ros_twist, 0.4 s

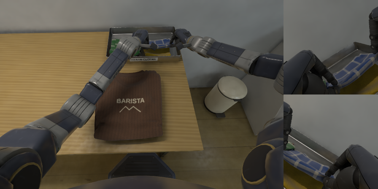R 723 -165 892, 38 32 -87, 87 20 45, 0, tips 15 36 125, 17 51 126, 7 45 63, -10 43 56, -22 41 51. L 719 -32 891, 39 -30 -87, -89 14 -44, 0, tips 16 -28 124, 18 -43 123, 6 -45 63, -10 -43 56, -22 -42 51. Base. Head 0 60. Camera 101 -1 1418, 49 0 -87, 0 -100 0

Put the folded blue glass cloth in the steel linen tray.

right_twist: {linear: {x: -0.024, y: 0.000, z: -0.025}, angular: {x: -0.02, y: 0.21, z: 0.00}}
right_gripper: {position: 0.000}
right_thumb: {thumb_x: 0.000, thumb_y: 0.000, thumb_z: 0.000}
right_index: {index_x: 0.000, index_y: 0.000, index_z: 0.000}
right_middle: {middle_x: 0.000, middle_y: 0.000, middle_z: 0.000}
right_ring: {ring_x: 0.000, ring_y: 0.000, ring_z: 0.000}
right_little: {little_x: 0.000, little_y: 0.000, little_z: 0.000}
left_twist: {linear: {x: -0.025, y: 0.000, z: -0.027}, angular: {x: 0.00, y: 0.22, z: -0.01}}
left_gripper: {position: 0.000}
left_thumb: {thumb_x: 0.000, thumb_y: 0.000, thumb_z: 0.000}
left_index: {index_x: 0.000, index_y: 0.000, index_z: 0.000}
left_middle: {middle_x: 0.000, middle_y: 0.000, middle_z: 0.000}
left_ring: {ring_x: 0.000, ring_y: 0.000, ring_z: 0.000}
left_little: {little_x: 0.000, little_y: 0.000, little_z: 0.000}
cmd_vel: {linear: {x: 0.000, y: 0.000}, angular: {z: 0.000}}
head: {pan: 0.00, tilt: 0.00}
